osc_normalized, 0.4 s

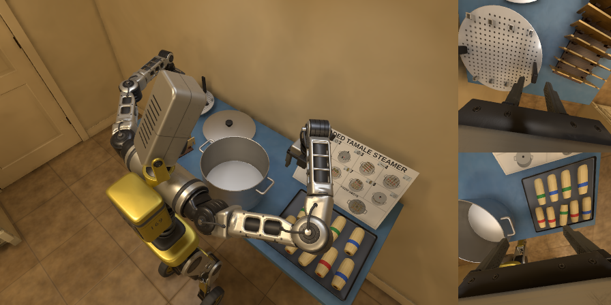R 377 -339 353, 0 0 -100, 0 -100 0, 110. L 512 543 180, 0 0 -100, -100 0 0, 40. Base. Camera -181 -513 1109, 47 43 -77, 66 -75 -2

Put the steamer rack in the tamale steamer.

[0.000, 0.000, 0.000, 0.000, 0.000, 0.000, -1.00, 0.005, -0.004, -0.145, 0.000, 0.000, 0.000, 0.27, 0.000, 0.000, 0.000]
